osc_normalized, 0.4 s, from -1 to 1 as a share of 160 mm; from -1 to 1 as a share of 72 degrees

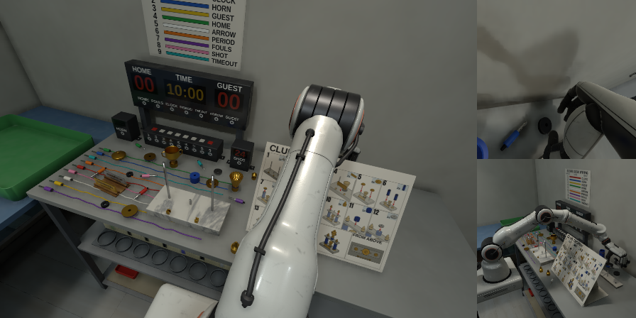R 823 -232 53, -11 -14 -98, 65 -76 4, 28, tips 24 32 155, 23 101 156, 9 62 105, -14 57 94, -30 55 84. Base. Camera 20 13 634, 77 16 -62, 27 -96 8

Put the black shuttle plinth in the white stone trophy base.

[-0.002, -0.016, -0.107, 0.000, 0.001, -0.049, 0.59, 0.000, 0.000, 0.000, 0.000, 0.000, 0.000, 0.000, 0.000, 0.000, 0.000, 0.000, 0.000, 0.000, 0.000, 0.000, 0.000, 0.000, 0.000]
